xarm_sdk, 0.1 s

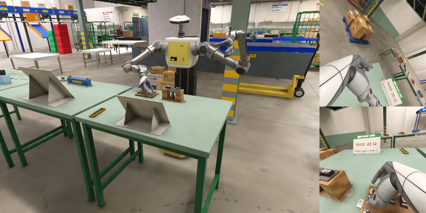R 615 -36 50, 0 66 -76, 100 -1 0, 22, tips 14 24 134, 17 78 135, 6 46 80, -11 43 71. L 461 457 387, 78 -59 -21, -47 -77 42, 104, tips 9 10 133, 25 -112 135, 6 -113 135, -11 -113 131. Base. Camera 1902 719 540, -82 -43 -39, -46 89 -2
right.set_servo_cartesian([615.1, -36.4, 49.7, -179.8, -40.9, 89.5])
right.set_gripper_position(179)
right.move_thumb(14.2, 24.2, 133.9)
right.move_index(16.8, 78.0, 135.2)
right.move_middle(6.5, 46.5, 80.2)
right.move_ring(-10.6, 43.3, 71.1)
left.set_servo_cartesian([461.2, 456.6, 386.8, 116.8, -61.9, 28.8])
left.set_gripper_position(850)
left.move_thumb(8.8, 9.9, 133.1)
left.move_index(24.9, -112.5, 134.8)
left.move_middle(6.5, -112.5, 135.3)
left.move_ring(-11.4, -113.3, 131.3)
base.move(0.0, 0.0, 0.0)

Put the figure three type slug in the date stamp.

right.set_servo_cartesian([615.2, -35.5, 45.9, -179.9, -40.9, 89.6])
right.move_thumb(14.2, 24.7, 133.9)
right.move_index(16.7, 77.6, 135.2)
right.move_middle(6.5, 46.6, 80.5)
right.move_ring(-10.6, 43.3, 71.2)
left.set_servo_cartesian([461.2, 456.6, 386.8, 116.9, -61.9, 28.7])
base.move(0.0, -0.1, 0.0)
